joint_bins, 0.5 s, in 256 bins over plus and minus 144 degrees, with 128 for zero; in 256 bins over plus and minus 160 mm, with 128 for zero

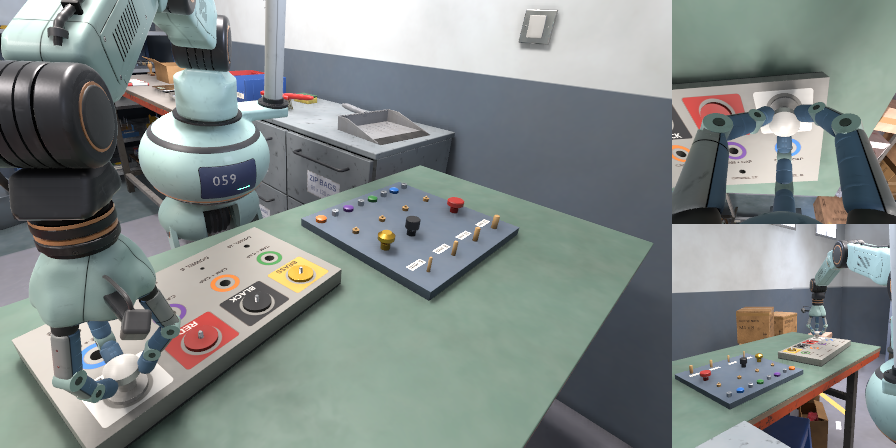R joints 28 61 49 4 64 79, 583 -323 64, 0 0 -100, -32 -95 0, 26, tips 0 -20 145, 19 10 146, -18 11 146. Torso joints 282. Base. Camera 922 -316 383, -70 53 -47, 59 81 4

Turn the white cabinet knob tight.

128 128 128 128 128 171 51 128 128 128 127 130 127 127 127 128 128 128 128 128
